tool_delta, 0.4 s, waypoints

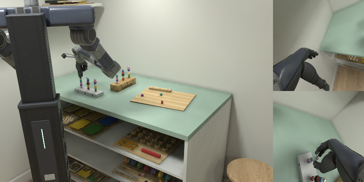R -408 561 1786, 0 100 0, -16 0 99, 21, tips 15 29 124, 24 65 126, 6 65 125, -9 40 65, -22 40 58. L -723 437 1651, 0 100 0, 17 0 -99, 96, tips 15 12 123, 21 -106 124, 4 -106 125, -13 -107 122, -28 -104 102. Base. Camera 683, -1 36 93, 100 2 0

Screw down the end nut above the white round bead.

R502499501500500500489t500505500i500491500m500493500r499500502l501499502 L500500500 B500500500
